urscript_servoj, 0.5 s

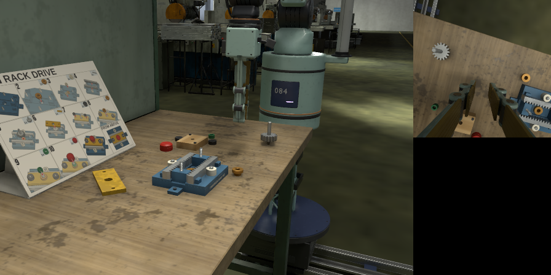R joints -2 44 106 0 28 -97, 795 23 134, 3 0 -100, 99 16 3, 32. Torso joints 235. Base. Camera 1848 387 401, -87 -39 -30, -41 91 1
servoj([-0.0320, 0.7691, 1.8584, -0.0081, 0.4833, -1.6898])
rq_move(209)
set_torso([0.235])
set_base([0.000, 0.000, 0.0000])

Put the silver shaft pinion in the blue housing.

servoj([-0.1094, 0.6774, 2.1261, -0.0113, 0.3377, -1.6888])
